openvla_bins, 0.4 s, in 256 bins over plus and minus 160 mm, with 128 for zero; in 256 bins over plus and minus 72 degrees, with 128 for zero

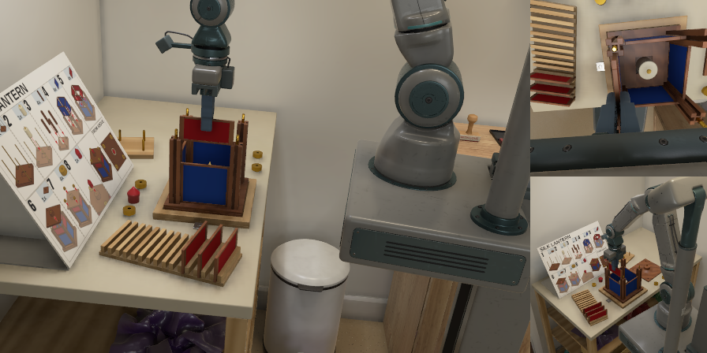R -112 -102 1125, -9 90 43, 6 -43 90, 4. Base. Camera 619, 8 -89 -44

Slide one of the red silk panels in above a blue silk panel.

128 134 130 128 128 128 0 128 128 128
